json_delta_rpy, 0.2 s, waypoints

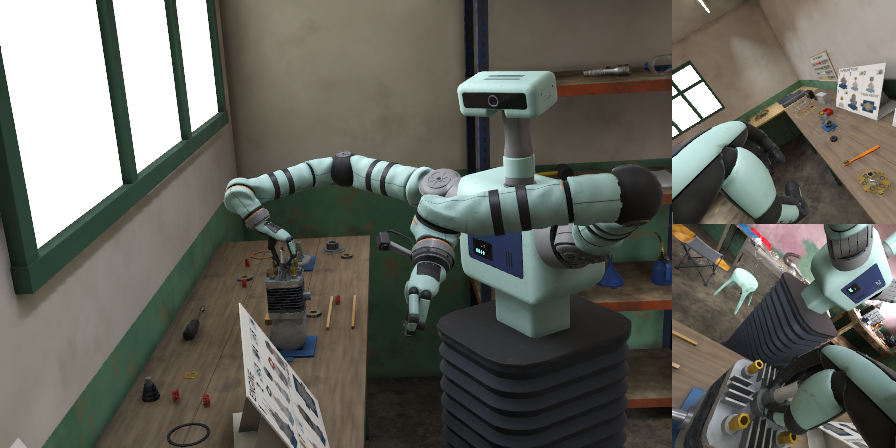R 379 -480 240, 0 -1 -100, -63 78 -1, 13, tips 14 28 103, 21 54 105, 6 53 104. L 550 402 413, 41 11 -91, -44 -85 -30, 13, tips 14 -21 91, 14 -57 91, 6 -36 62. Base. Camera 1076 1280 886, -42 -86 -28, -89 45 -7

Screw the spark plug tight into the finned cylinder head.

{"right": {"position": {"x": -1.6, "y": 0.3, "z": -1.7}, "rotation": {"roll": 0.6, "pitch": -0.3, "yaw": -27.0}, "grip": 0.00, "thumb": {"thumb_x": 3.0, "thumb_y": 22.3, "thumb_z": -9.1}, "index": {"index_x": -2.3, "index_y": -12.5, "index_z": -4.1}, "middle": {"middle_x": -0.8, "middle_y": -8.6, "middle_z": -2.9}}, "left": {"position": {"x": 0.0, "y": 0.1, "z": 0.0}, "rotation": {"roll": 0.0, "pitch": 0.1, "yaw": 0.0}, "thumb": {"thumb_x": -0.1, "thumb_y": -0.1, "thumb_z": 0.0}, "index": {"index_x": 0.0, "index_y": -0.4, "index_z": 0.1}, "middle": {"middle_x": 0.0, "middle_y": -0.3, "middle_z": -0.3}}, "base": {"forward": 0.0, "left": 0.1, "turn_left": 0.0}}
